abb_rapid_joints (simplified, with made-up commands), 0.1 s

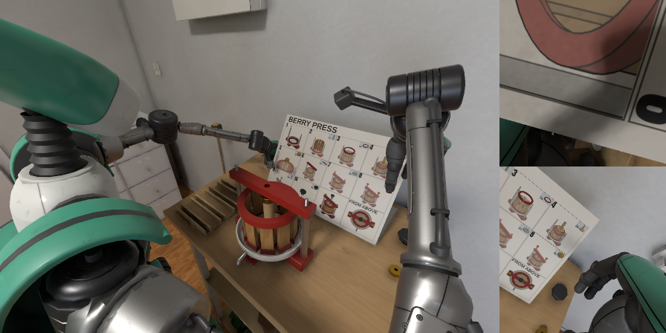R joints 89 70 -48 100 77 -86 21, 557 -351 292, 0 0 -100, 100 9 0, 44, tips 15 17 125, 24 76 126, 6 77 126, -10 40 66, -21 39 60. L joints 97 23 -106 62 45 -51 35, 740 176 24, 19 46 -87, -94 33 -3, 16, tips 17 -25 106, 17 -69 108, 6 -43 75, -10 -40 66, -21 -39 60. Torso joints 178. Base. Camera 129 -460 580, 50 68 -54, 76 -64 -10
T_ROB_R: MoveAbsJ [89.1,69.7,-47.6,100.4,76.6,-85.9,20.5], v10, fine, tool0;
T_ROB_R: g_MoveTo 44.4;
T_ROB_R: Set_thumb [15.0,16.8,124.8];
T_ROB_R: Set_index [23.6,75.6,125.7];
T_ROB_R: Set_middle [6.3,76.7,125.8];
T_ROB_R: Set_ring [-9.7,40.1,66.3];
T_ROB_R: Set_little [-21.0,38.9,59.7];
T_ROB_L: MoveAbsJ [97.1,23.0,-106.0,62.5,44.9,-50.6,35.4], v10, fine, tool0;
T_ROB_L: g_MoveTo 16.2;
T_ROB_L: Set_thumb [17.1,-24.8,106.0];
T_ROB_L: Set_index [17.4,-68.7,107.5];
T_ROB_L: Set_middle [5.9,-43.3,74.5];
T_ROB_L: Set_ring [-9.7,-40.1,66.3];
T_ROB_L: Set_little [-21.4,-39.1,59.7];
Set_torso [177.8];
Set_base [0.0,0.0,0.0];

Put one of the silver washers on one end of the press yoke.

T_ROB_R: Set_thumb [15.1,16.9,124.8];
T_ROB_R: Set_index [23.6,75.5,125.6];
T_ROB_R: Set_middle [6.3,77.1,125.7];
T_ROB_R: Set_little [-20.7,38.9,59.9];
T_ROB_L: MoveAbsJ [95.6,20.9,-106.0,59.4,44.4,-51.3,36.6], v150, fine, tool0;
T_ROB_L: g_MoveTo 15.9;
T_ROB_L: Set_thumb [17.2,-24.6,106.1];
T_ROB_L: Set_index [17.2,-68.9,108.0];
T_ROB_L: Set_middle [5.9,-43.3,74.6];
T_ROB_L: Set_ring [-10.5,-40.1,66.4];
T_ROB_L: Set_little [-21.2,-39.1,60.0];
Set_base [0.1,0.0,0.0];
